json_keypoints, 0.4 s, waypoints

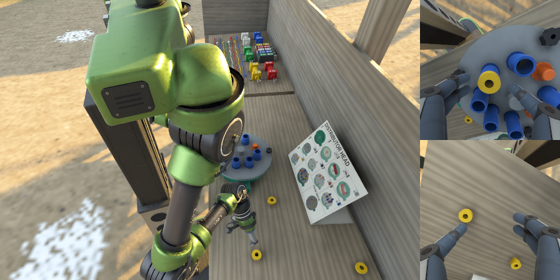R 188 -216 935, 1 1 -100, -28 96 0, 80, tips 0 -49 145, 12 48 146, -12 48 146. L 248 188 989, -3 -4 -100, 69 72 -5, 65, tips 0 41 145, 12 -42 146, -12 -40 146. Base. Camera 16 -561 1888, 13 68 -72, 96 -26 -7
{"right": {"points": [186.2, -217.0, 1054.8, 201.6, -263.9, 934.6, 173.4, -168.4, 935.0], "thumb": [0.0, -48.9, 144.9], "index": [11.5, 47.6, 146.4], "middle": [-11.5, 47.8, 146.5]}, "left": {"points": [251.6, 192.8, 1108.7, 277.6, 218.7, 986.7, 218.6, 157.6, 990.8], "thumb": [0.0, 41.1, 145.0], "index": [11.5, -41.7, 146.3], "middle": [-11.5, -40.3, 146.1]}, "base": [0.0, 0.0, 0.000]}

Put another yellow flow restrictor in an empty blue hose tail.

{"right": {"points": [185.7, -217.1, 1054.8, 201.0, -264.1, 934.6, 172.8, -168.2, 935.1], "thumb": [0.0, -48.9, 144.7], "index": [11.5, 47.6, 146.1], "middle": [-11.5, 48.2, 146.5]}, "left": {"points": [303.7, 96.6, 1128.4, 336.4, 131.1, 1007.5, 267.3, 59.4, 1009.4], "thumb": [0.0, 49.0, 144.9], "index": [11.5, -47.7, 146.3], "middle": [-11.5, -47.8, 147.0]}}
